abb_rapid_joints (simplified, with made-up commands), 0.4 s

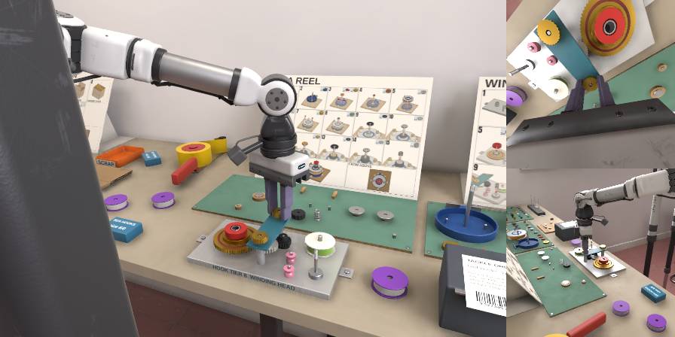R joints -35 100 104 115 87 73 135, 654 -151 65, 0 0 -100, 55 84 0, 24. Torso joints 647. Base. Camera 44 -266 411, 89 24 -38, 24 -97 -5
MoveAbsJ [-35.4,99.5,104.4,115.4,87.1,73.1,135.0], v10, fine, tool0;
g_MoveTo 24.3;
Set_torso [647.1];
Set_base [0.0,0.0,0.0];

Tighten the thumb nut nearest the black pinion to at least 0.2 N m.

MoveAbsJ [-35.7,99.2,104.2,115.6,87.4,73.5,156.8], v10, fine, tool0;
g_MoveTo 0.3;
Set_base [-0.1,0.0,0.0];
